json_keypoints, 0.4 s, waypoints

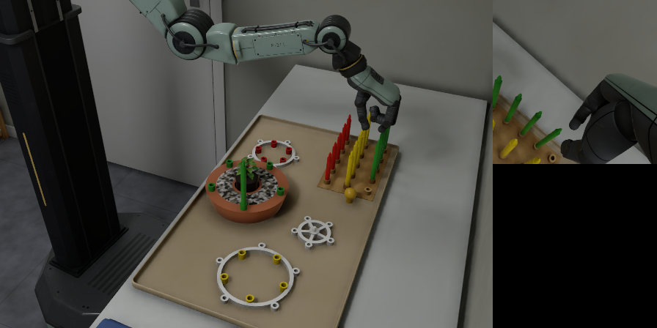R 795 190 192, -1 0 -100, 97 22 -1, 9, tips 20 37 149, 21 76 151, 8 53 90, -14 49 80. Base. Camera 1055 -924 907, -39 70 -60, 87 49 0
{"arm": {"points": [796.3, 190.9, 311.6, 781.2, 187.2, 191.8, 809.0, 193.5, 191.4], "thumb": [19.8, 36.8, 148.6], "index": [21.0, 76.1, 150.6], "middle": [8.2, 52.8, 89.6], "ring": [-13.5, 48.8, 79.6]}, "base": [0.0, 0.0, 0.000]}

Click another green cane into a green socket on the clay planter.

{"arm": {"points": [812.6, 202.8, 288.1, 798.4, 198.6, 168.1, 826.0, 206.2, 168.0], "thumb": [20.0, 36.9, 148.6], "index": [20.9, 76.1, 150.5], "middle": [8.2, 52.9, 89.0], "ring": [-13.5, 48.8, 79.7]}, "base": [0.1, 0.0, 0.000]}
